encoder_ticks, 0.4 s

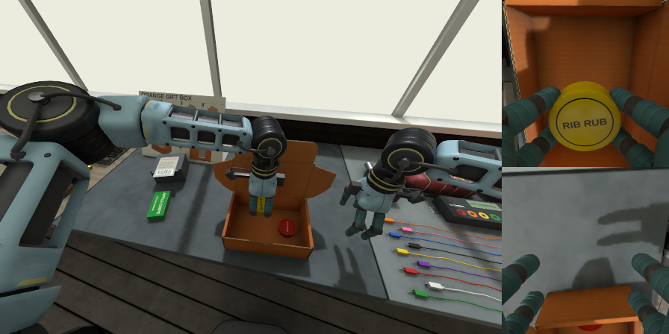R joints 127 64 -124 123 -76 81 61, 396 -242 133, 0 1 -100, -99 13 0, 76, tips 18 -46 131, 19 46 131, -19 46 131, -19 -46 131. L joints 113 17 -107 101 -70 78 77, 411 6 134, 0 1 -100, 100 -3 0, 38, tips 18 27 131, 19 -28 131, -19 -28 131, -19 27 131. Torso joints 679. Base. Head 6 43. Camera 136 7 534, 73 7 -68, 10 -99 0
3494,2772,641,3451,1179,2972,2745,76,18,-46,131,19,46,131,-19,46,131,-19,-46,131,3329,2246,835,3198,1248,2931,2922,38,18,27,131,19,-28,131,-19,-28,131,-19,27,131,679,0,0,2048,2113,2536

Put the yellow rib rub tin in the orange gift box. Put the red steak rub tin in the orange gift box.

3427,2781,662,3239,1175,2958,2714,76,18,-47,132,19,47,131,-19,47,131,-19,-46,131,3290,2064,854,3027,1256,2932,2940,24,19,16,128,20,-11,126,-18,-11,127,-18,12,127,677,0,0,2048,2113,2537
